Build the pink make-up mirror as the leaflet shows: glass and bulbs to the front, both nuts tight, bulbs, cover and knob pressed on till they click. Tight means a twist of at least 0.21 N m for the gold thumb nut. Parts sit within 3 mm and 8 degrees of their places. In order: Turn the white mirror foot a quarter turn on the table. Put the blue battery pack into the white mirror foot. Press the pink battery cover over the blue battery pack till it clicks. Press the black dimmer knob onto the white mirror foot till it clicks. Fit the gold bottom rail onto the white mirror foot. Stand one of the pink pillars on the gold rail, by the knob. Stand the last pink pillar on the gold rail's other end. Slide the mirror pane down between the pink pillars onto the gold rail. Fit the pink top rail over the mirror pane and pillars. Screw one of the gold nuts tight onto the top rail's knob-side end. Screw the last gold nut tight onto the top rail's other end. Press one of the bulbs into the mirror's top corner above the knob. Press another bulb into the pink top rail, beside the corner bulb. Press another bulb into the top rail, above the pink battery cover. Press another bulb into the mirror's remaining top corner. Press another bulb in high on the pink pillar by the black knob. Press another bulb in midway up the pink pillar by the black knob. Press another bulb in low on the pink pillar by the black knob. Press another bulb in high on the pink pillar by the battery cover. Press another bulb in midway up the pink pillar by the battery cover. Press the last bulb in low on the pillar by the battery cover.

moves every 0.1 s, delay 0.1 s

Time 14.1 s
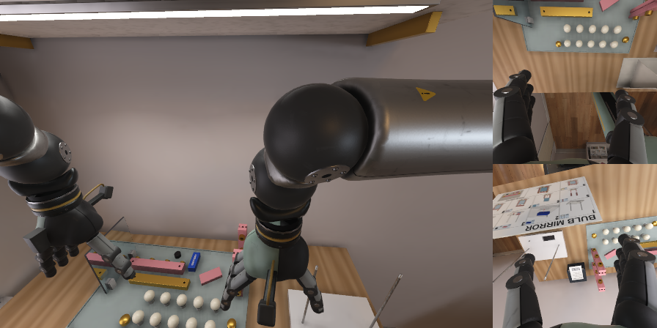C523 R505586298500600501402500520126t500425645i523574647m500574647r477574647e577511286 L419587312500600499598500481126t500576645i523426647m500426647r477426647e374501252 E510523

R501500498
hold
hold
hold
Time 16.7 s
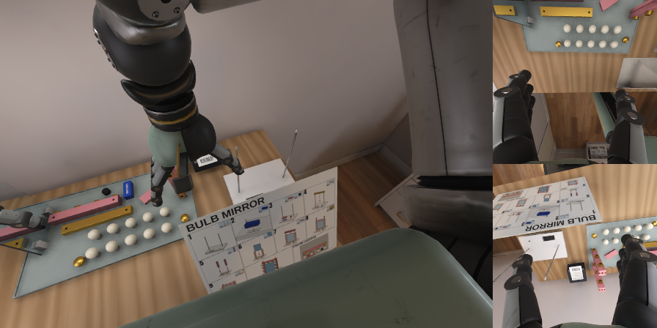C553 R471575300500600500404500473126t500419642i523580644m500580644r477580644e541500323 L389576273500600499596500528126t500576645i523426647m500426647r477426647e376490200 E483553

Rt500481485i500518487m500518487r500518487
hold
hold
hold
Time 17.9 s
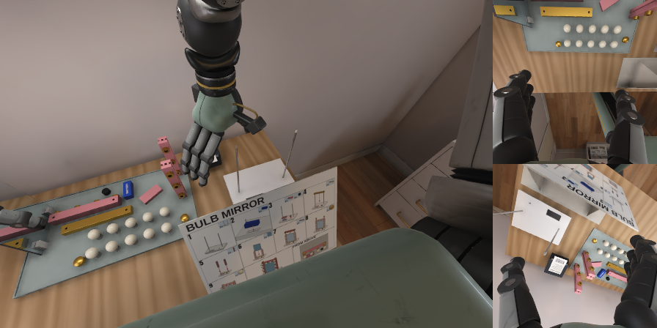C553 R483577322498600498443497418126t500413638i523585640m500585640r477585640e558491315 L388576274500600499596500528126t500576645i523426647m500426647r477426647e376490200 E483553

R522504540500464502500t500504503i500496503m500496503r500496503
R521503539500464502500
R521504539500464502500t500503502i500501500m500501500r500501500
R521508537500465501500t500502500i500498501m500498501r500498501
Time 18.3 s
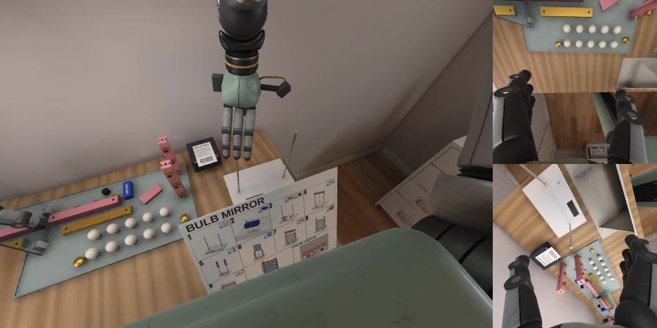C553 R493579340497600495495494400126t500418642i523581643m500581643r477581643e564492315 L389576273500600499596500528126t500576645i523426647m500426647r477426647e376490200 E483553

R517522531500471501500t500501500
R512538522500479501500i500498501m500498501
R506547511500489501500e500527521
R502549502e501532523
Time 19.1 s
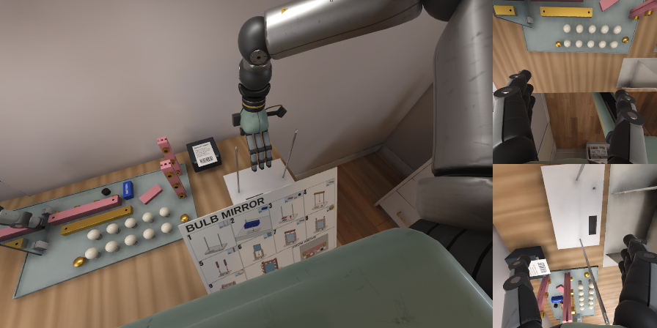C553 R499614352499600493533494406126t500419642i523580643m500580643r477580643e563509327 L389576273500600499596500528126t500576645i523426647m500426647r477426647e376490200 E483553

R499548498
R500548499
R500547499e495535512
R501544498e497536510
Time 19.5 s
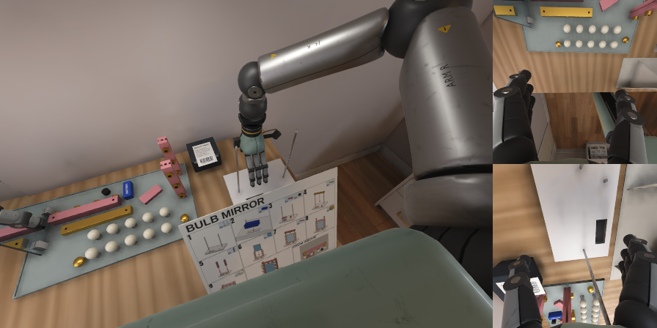C553 R499638352499600493533494406126t500419642i523580643m500580643r477580643e560528335 L389576273500600499596500528126t500576645i523426647m500426647r477426647e376490200 E483553

R501534499e497529507
R500524499e497518504
R500511499e498508502
R501503499e499501500
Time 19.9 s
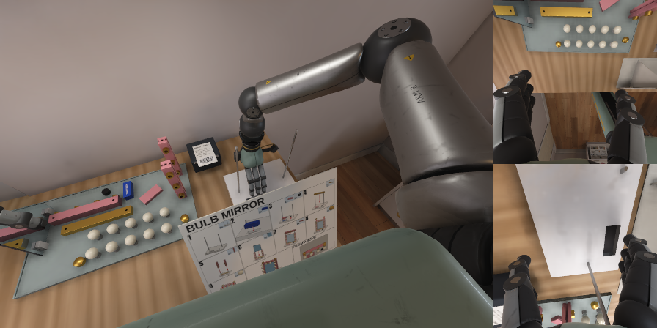C553 R499650352499600493533494406126t500419642i523580643m500580643r477580643e559536337 L389576273500600499596500528126t500576645i523426647m500426647r477426647e376490200 E483553

hold
hold
hold
hold
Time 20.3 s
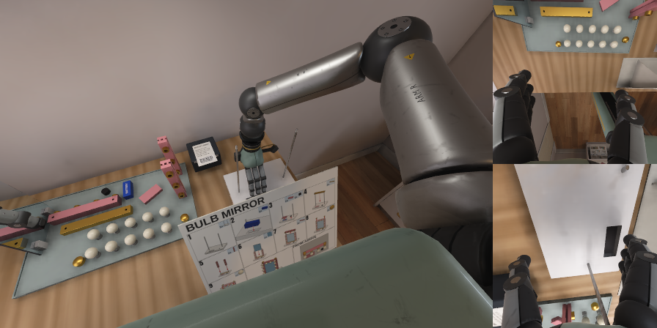C553 R499649352499600494533494406126t500419642i523580643m500580643r477580643e559536337 L389576273500600499596500528126t500576645i523426647m500426647r477426647e376490200 E483553

R501499499
hold
hold
R501499499
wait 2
R499508499500500501500
R498517498
R498520498
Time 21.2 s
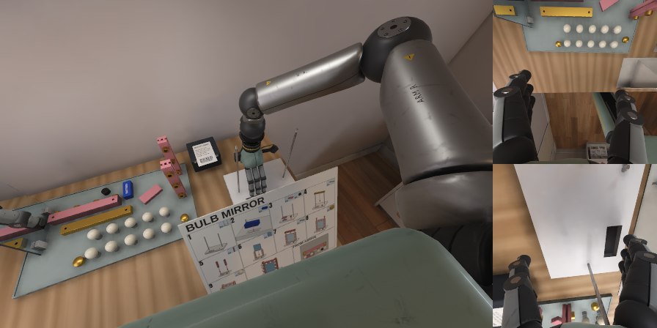C553 R499650352498600494533495406126t500419642i523580643m500580643r477580643e559537338 L389576273500600499596500528126t500576645i523426647m500426647r477426647e376490200 E483553

R499517499
R500514499
R501511499
hold
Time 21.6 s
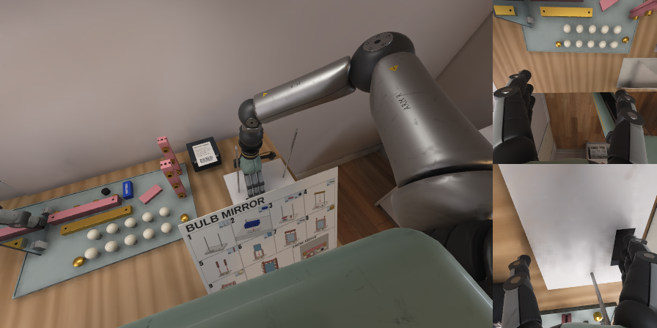C553 R498658352498600493533494406126t500419642i523580643m500580643r477580643e557542338 L389576273500600499596500528126t500576645i523426647m500426647r477426647e376490199 E483553

R501501499
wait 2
Rt500503502i500497502m500497502r500497502
Rt500504503i500496503m500496503r500496503
Rt500504503i500495503m500495503r500496503
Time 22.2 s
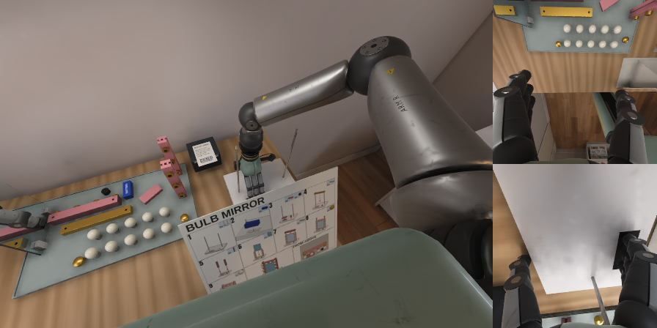C553 R498660352498600493533494406126t500420643i523578644m500578644r477578644e557543338 L389576273500600499596500528126t500576645i523426647m500426647r477426647e376490200 E483553

Rt500505502i500494502m500494502r500494502
Rt500506501i500493501m500493501r500492501
hold
Rt500498499i500501500m500501500r500501500
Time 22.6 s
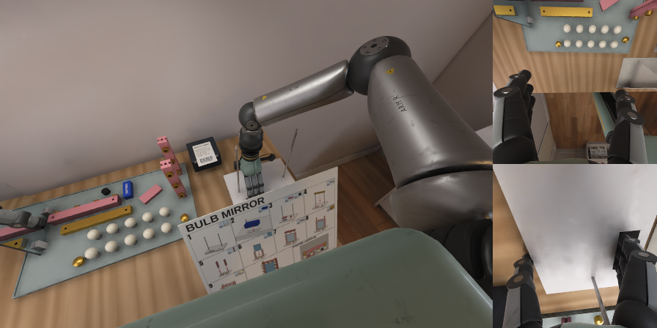C553 R498660351498600493533494406126t500425645i523571647m500571647r477571647e557543338 L389576273500600499596500528126t500576645i523426647m500426647r477426647e376490199 E483553

Rt500510504i500495503m500495503r500495503
Rt500524507i500487504m500487504r500487504
Rt500535507i500481505m500481505r500481505
hold
Rt500534506i500481503m500480503r500480503
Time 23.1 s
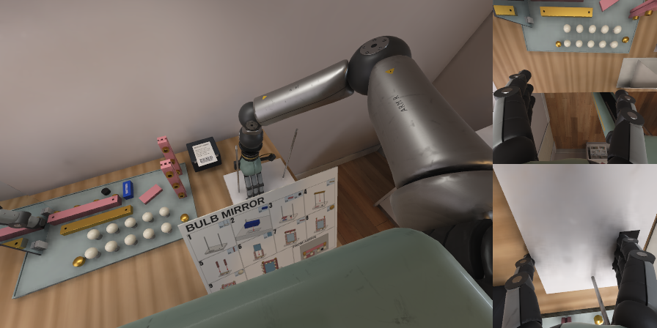C553 R498660352498600493533494406125t500427646i523570648m500570648r477570647e557543339 L389576273500600499596500528126t500576645i523426647m500426647r477426647e376490200 E483553

R501500501501501500500i500480503
R501500504501503500500
R501500510500506500500
R502499517500511500500
R502499524500515500500i500478505m500478505r500477505
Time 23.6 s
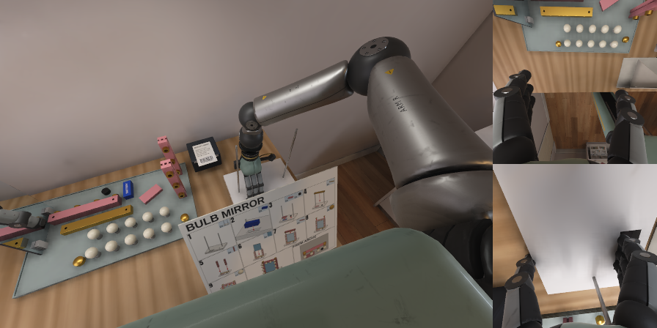C553 R498660353498600494531495405125t500429646i523571646m500572646r477572646e557544339 L389576273500600499596500528126t500576645i523426647m500426647r477426647e376490200 E483553

R503499529500518500500
R504499528500519500500
R505499526500520499500t500530506i500477505m500476505r500475506
R505499526501520500500
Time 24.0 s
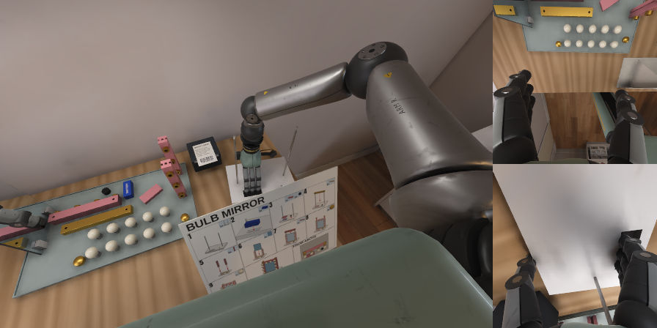C553 R499660361496600494512494401125t500430647i523572646m500573646r477574645e557546339 L389576274500600499596500528126t500576645i523426647m500426647r477426647e376490200 E483553

R505499524500519500500m500475505r500472506
R506499520500517499500
R506499516501515499500
R504499509501511500500
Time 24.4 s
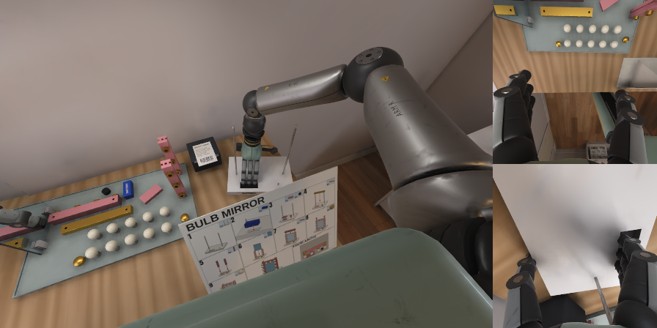C553 R500660369495600495492494401125t500429647i523571646m500572646r477574646e557548339 L389576274500600499596500528126t500576645i523426647m500426647r477426647e376490200 E483553

R504499508
hold
hold
Rt500529506
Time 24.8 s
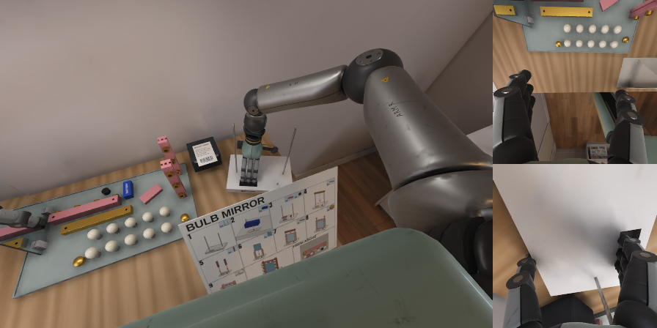C553 R501660371495600495487494401125t500429647i523571646m500572646r477574646e557549339 L389576273500600499596500528126t500576645i523426647m500426647r477426647e376490200 E483553

R504499504501507500500
R505499504501509500500
R507499506500513499500e501499501
R508499511500517499500
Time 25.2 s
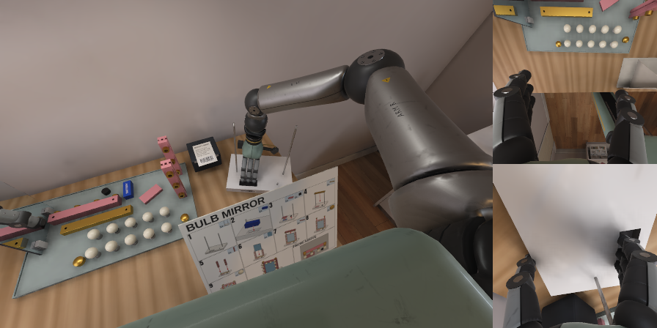C553 R501660371495600495483494402126t500429646i523570647m500572646r477573646e558549339 L389576273500600499596500528126t500576645i523426647m500426647r477426647e376490200 E483553

R509499515501520500500t500530506i500480504m500476505
R510499516501522500500
R510500515500524499500
R509500512500524499500
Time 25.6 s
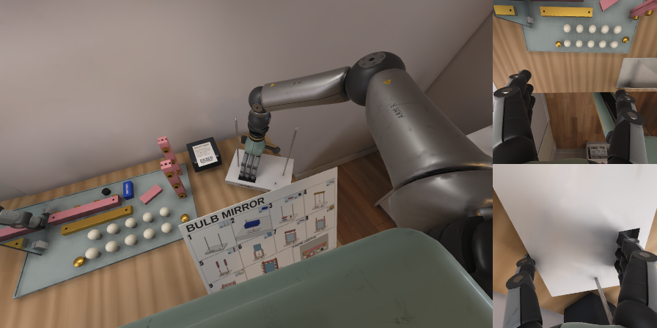C553 R504660376494600496463494407126t500428646i523569647m500571646r477573646e559550339 L389576273500600499596500528126t500576645i523426647m500426647r477426647e376490200 E483553

R510499509501524499500
R511499506501524500500
R512500504500525500500t500530506i500482504m500477505
R512500502500525499500
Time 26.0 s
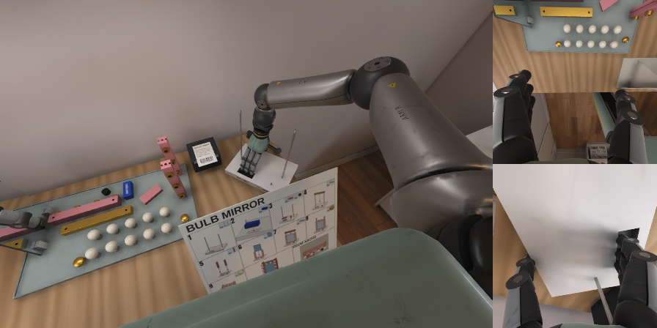C553 R509660380493600498436494424126t500427646i523569647m500571646r477573646e563552338 L389576273500600499596500528126t500576645i523426647m500426647r477426647e376490199 E483553

R512499500500524499500
R511499498501524499500
R511499497501524499500
R511499495500523499500
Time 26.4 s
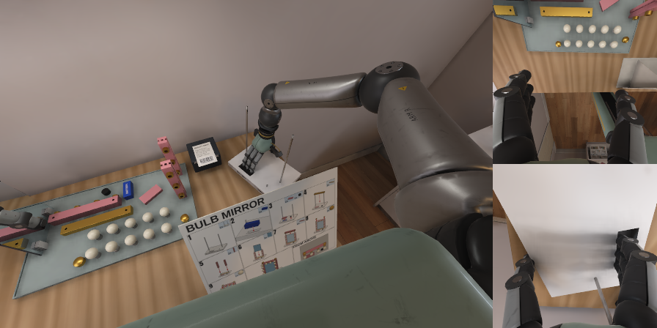C553 R513660379493600500417494444126t500427646i523568647m500570647r477572646e569554336 L389576273500600499596500528126t500576645i523426647m500426647r477426647e376490199 E483553

R511499494500522499500e510502498
R509499493500520499500e509499497
R508499494500518499500i500484504
R507499494500516499500
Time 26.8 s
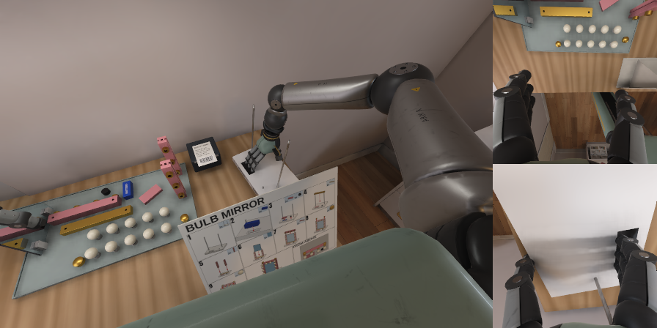C553 R517660377493600501408494461126t500427646i523568647m500570647r477572646e573553335 L389576273500600499596500528126t500576645i523426647m500426647r477426647e376490199 E483553

R505499495500514499500
R504499496500512499500
hold
R501499498500507498500
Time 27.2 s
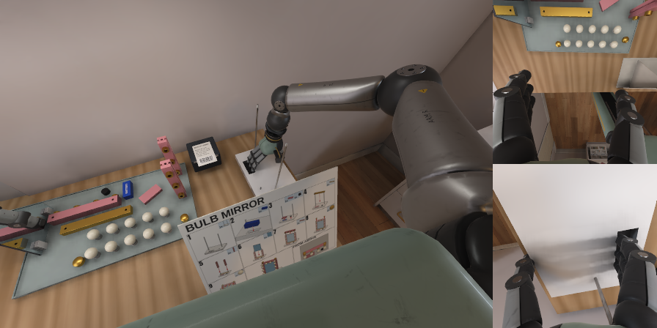C553 R518660376493600502404494472126t500427646i523568648m500570647r477572646e576554334 L389576273500600499596500528126t500576645i523426647m500426647r477426647e376490199 E483553

hold
hold
R501499499501503499500t500523506i500489503m500484504r500480505
R502499499501501500500t500508503i500496501m500495502r500493502
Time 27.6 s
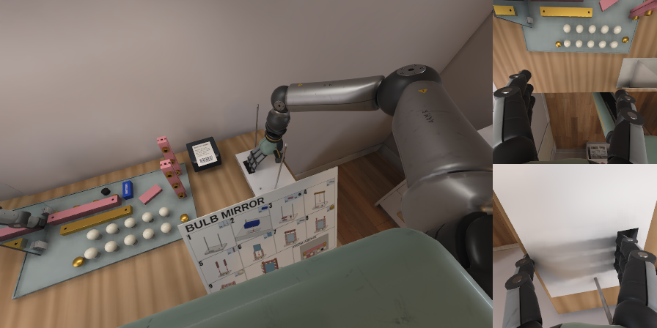C553 R518660375493600502404494472126t500427646i523569648m500570647r477572646e576554334 L389576273500600499596500528126t500576645i523426647m500426647r477426647e376490199 E483553

R502499499500501500500t500499500i500500501m500501500r500501500
R501499499i500500501
Rt500499499r500501500
R501498499i500499500m500500501
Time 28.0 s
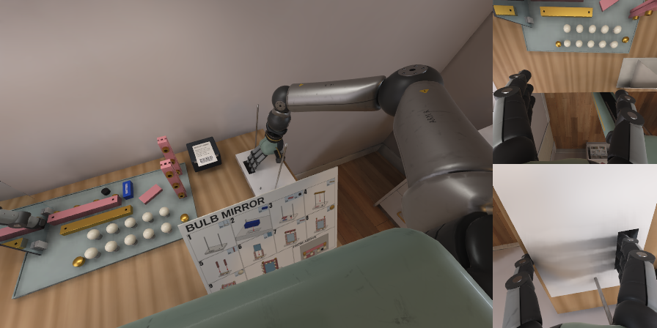C553 R519660376493600502404494472126t500424645i523571648m500573646r477574645e577554334 L389576273500600499596500528126t500576645i523426647m500426647r477426647e376490199 E483553

R501490499t500498499i500502500m500502500r500502500
R501481499t500496498i500504498m500504499r500503499
R500472499t500497499i500504498r500503499
R500465498i500504498m500503498
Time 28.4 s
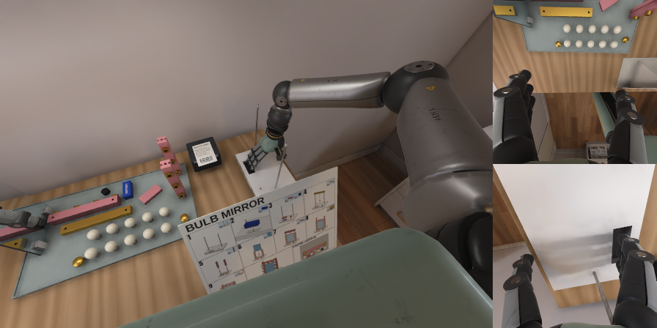C553 R519655375493600502404494473126t500422644i523573647m500575646r477577645e578552334 L389576273500600499596500528126t500576645i523426647m500426647r477426647e376490199 E483553

R501458497500500499500
R502455496i500502499
R502454497e504470496
R502457496r500499500e502465495
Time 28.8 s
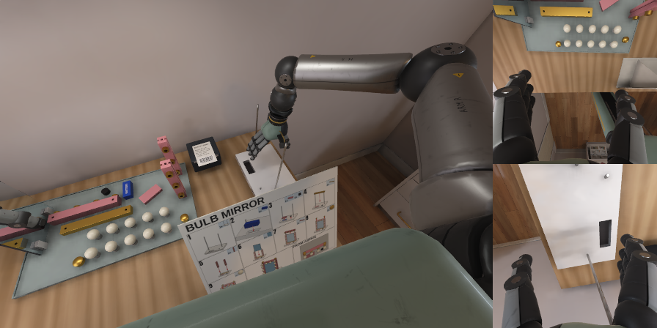C553 R519634374493600503404494473126t500421643i523577645m500577644r477578645e582541332 L389576273500600499596500528126t500576645i523426647m500426647r477426647e376490200 E483553

R501465497e499472496
R501476497e497480497
R501488498e497487498
R500495499r500501500
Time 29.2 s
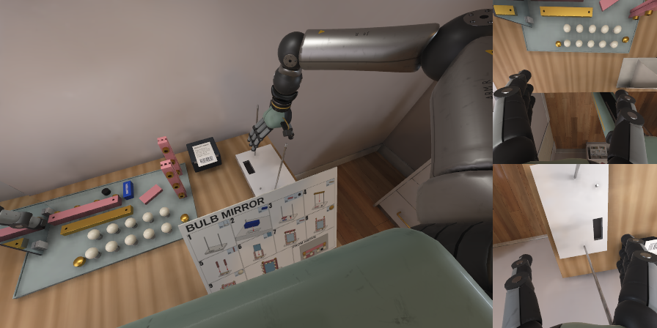C553 R519623374493600503404494473126t500421643i523577645m500578644r477577645e582532330 L389576273500600499596500528126t500576645i523426647m500426647r477426647e376490200 E483553

hold
hold
hold
R501496499e499498501 L501496498e499496502
R501491499e499492501 L501491498e499490502
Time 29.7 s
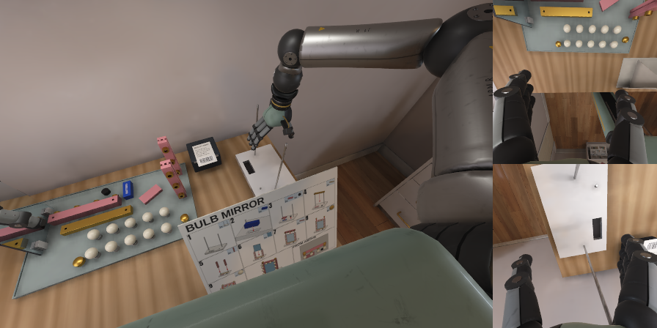C553 R519623373493600502404494473126t500421643i523577645m500578644r477578645e581531330 L389576273500600499596500528126t500576645i523426647m500426647r477426647e376490200 E483553

R501485500e499486501 L501485499e500484503
R500480499e499482501 L500480499e501480502
R500474499e499478500 L500474499e502477501
R501474499e499477500 L501474499e502477501
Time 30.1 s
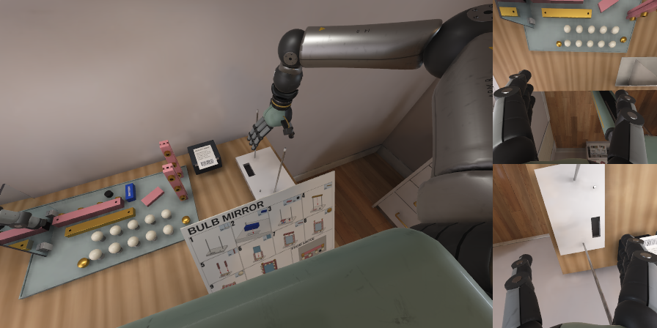C553 R519623373493600502404494473126t500421643i523577645m500578644r477578645e582531330 L389576273500600499596500528126t500576645i523426647m500426647r477426647e376490199 E483553

R501477499e499479500 L501477499e501478502
R500480499e498481501 L501479499e500479503
R500479499e498480501 L500479499e500479502
R500480499e499481501 L500481499e499480502
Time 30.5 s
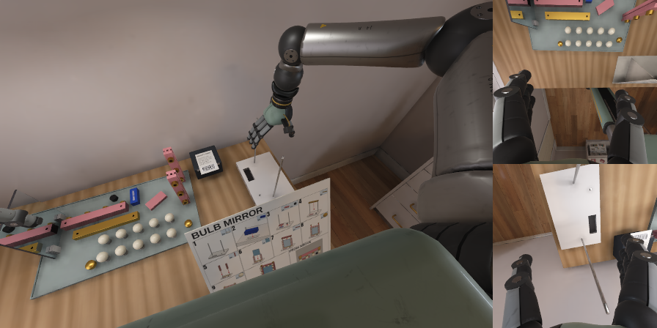C553 R519621374493600503404494473126t500421643i523577645m500578644r477578645e582530330 L389574273500600499596500528126t500576645i523426647m500426647r477426647e377489199 E483553

R501480499e499481501 L501480498e499480502
R501479499e499480501 L501479498e500479502
R501479499e499480501 L501479499e500479502
R500479499e498480501 L501479499e500479503
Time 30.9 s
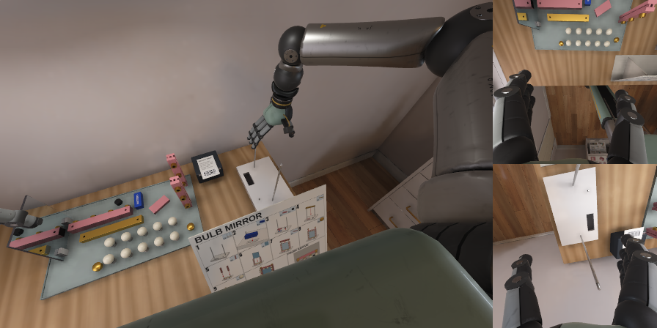C553 R520621373493600503404494473126t500421643i523577645m500578644r477578645e582529330 L389574273500600499596500528126t500576645i523426647m500426647r477426647e377488199 E483553

R500480499e498480501 L501480499e499479503
R501480499e499480501 L500480499e499479503
R501478499e499480501 L500479499e500478502
R500478499e499480501 L501479498e500478502
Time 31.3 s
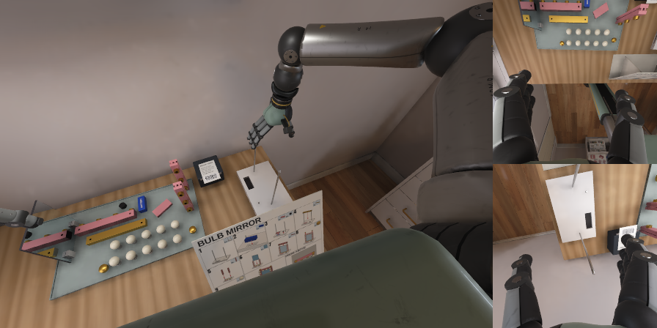C553 R520622373493600502404494473126t500421643i523577645m500578644r477578645e582530330 L389575273500600499596500528126t500576645i523426647m500426647r477426647e376489199 E483553

R500482499e498480501 L501481498e499479503
R501486499e498482501 L501485499e497482504
R501492499e499490501 L501492499e497489504
hold
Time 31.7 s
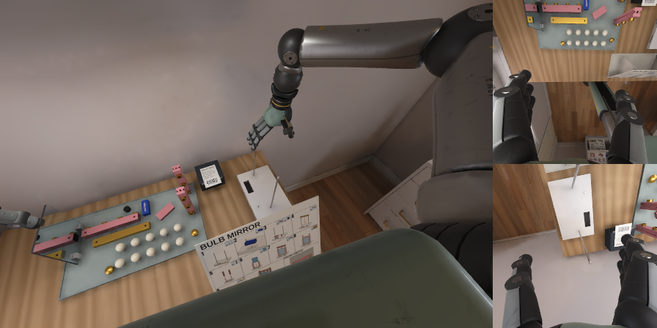C553 R519623374493600503404494473126t500421643i523577645m500578644r477578645e581531330 L389576273500600499596500528126t500576645i523426647m500426647r477426647e376490199 E483553

hold
hold
hold
hold
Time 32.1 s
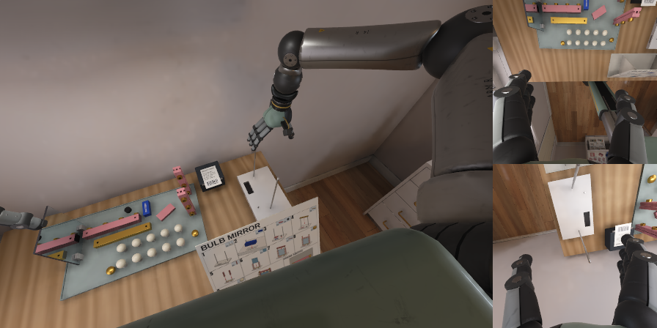C553 R520624373493600502404494473126t500421643i523577645m500578644r477578645e582531330 L389576273500600499596500528126t500576645i523426647m500426647r477426647e376490199 E483553

hold
L498499499501498500500
L495499499501494500500
L491498498501489500500e502499498
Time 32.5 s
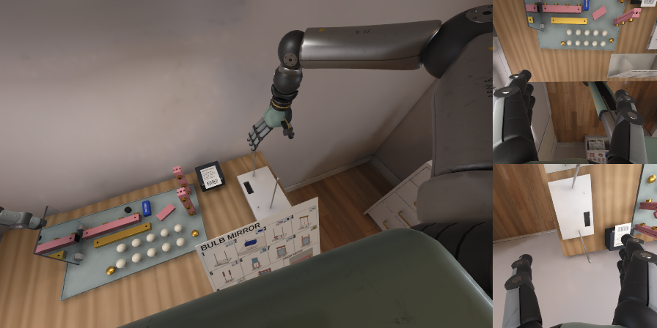C553 R520624373493600503404494473126t500421643i523577645m500578644r477578645e582531330 L388576273500600499596500529126t500576645i523426647m500426647r477426647e375490199 E483553

L487498498502485501500e504499495
L483498497503481501500e503501492
L478497496504476500500e501502490
L474497495505472500500e501503488
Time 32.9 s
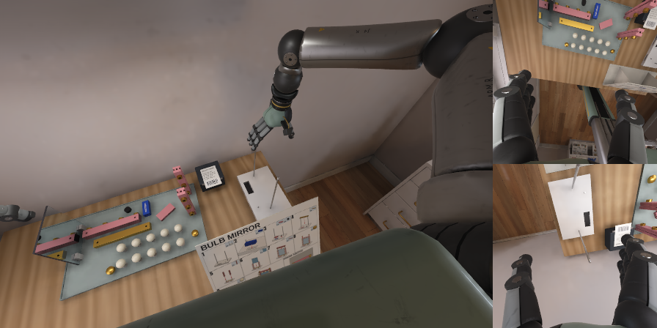C553 R520623373493600502404494473126t500421643i523577645m500578644r477578645e582531330 L383576273500600502587499549126t500576645i523426647m500426647r477426647e376491196 E483553

R500499499 L471499492505468500500e502504487
L466500490505464499500e503505485
L464501487506461499500e503507484
L461502483506458498500e503508482
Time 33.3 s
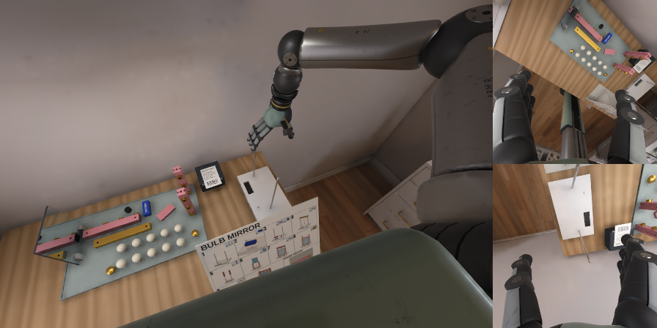C553 R519623374493600502404494473126t500421643i523577645m500578644r477578645e582531330 L370576271498600509554493584126t500576645i523426647m500426647r477426647e377493189 E483553

L459504478506455497500e502510481
L458506473506453497500e502512479
L458510468507451496500e503514479
L458514464507449495500e503515479
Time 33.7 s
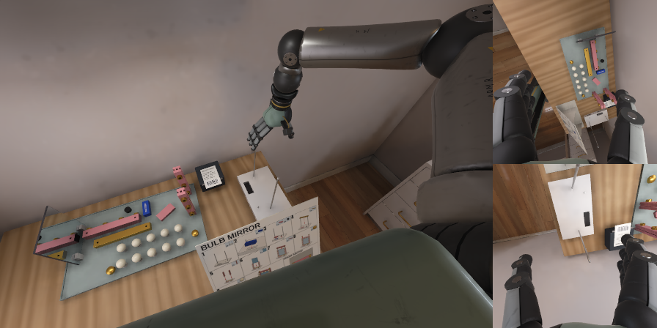C553 R519623374493600502404494473126t500421643i523577645m500578644r477578645e582531330 L352578263494599516490484598126t500576645i523426647m500426647r477426647e378498179 E483553

L460517461506449494500
L463521457506448493500
L467526454506448493500
L472530453505450493500
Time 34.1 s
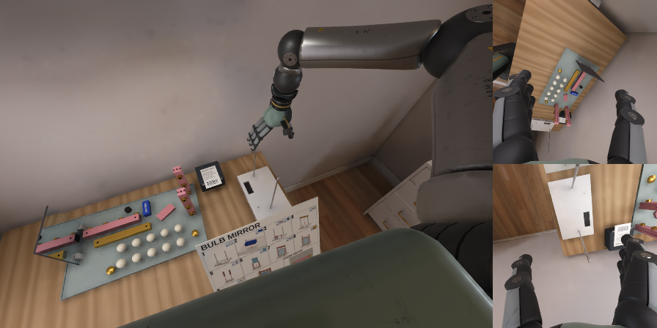C553 R519623374493600502404494473126t500421643i523577645m500578644r477578645e582531330 L333586247491598519422481560126t500576645i523426647m500426647r477426647e380506169 E483553

L477533451504450492500e501524482
L482536451504451491500e501526483
L487540452503453491500e501525485
L492541453502455492500e501524487
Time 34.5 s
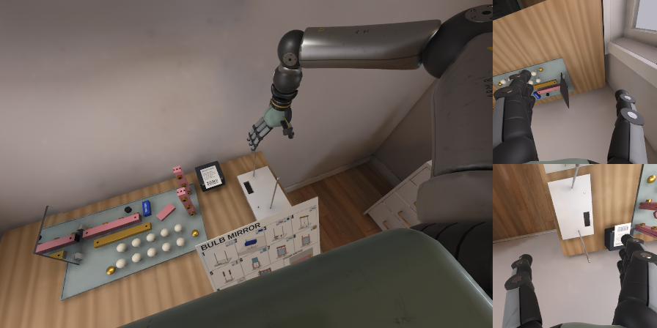C553 R519623374493600502404494473126t500421643i523577645m500578644r477578645e582531330 L322601227489598518401491489126t500576645i523426647m500426647r477426647e381516161 E483553

L498541456501457492500e502524487
L502541459500460492500e501522490
L505540462499463493500e501522491
L508537467499468494500e501520493
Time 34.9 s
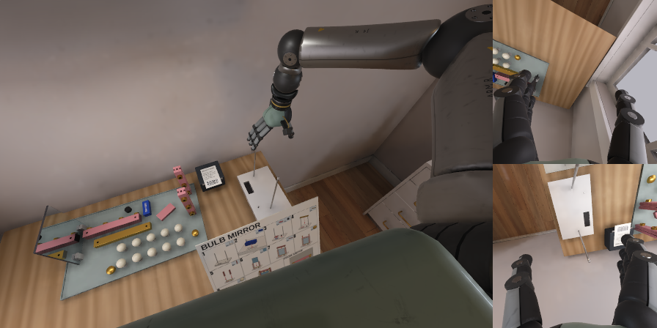C553 R519623374493600502404494473126t500421643i523577645m500578644r477578645e582531331 L319620207492599513429503430126t500576645i523426647m500426647r477426647e382527155 E483553

L510535470499470494500e501519494
L510531474498474495500e501517495
L511527478498478495500e500514497
L510523482498482496500e500513497
